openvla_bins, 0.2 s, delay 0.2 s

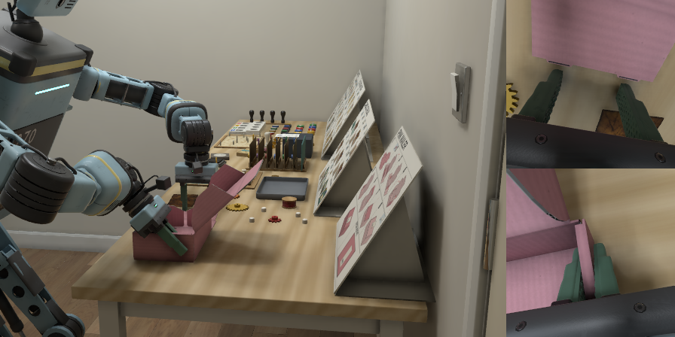R -156 174 1371, 68 73 10, -12 24 -96, 9. L -154 106 1731, 0 97 24, -99 -3 11, 60. Base. Camera 533, 0 -97 -24

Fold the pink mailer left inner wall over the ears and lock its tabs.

128 128 128 128 128 128 0 127 129 124 128 128 128 138 128 128 128
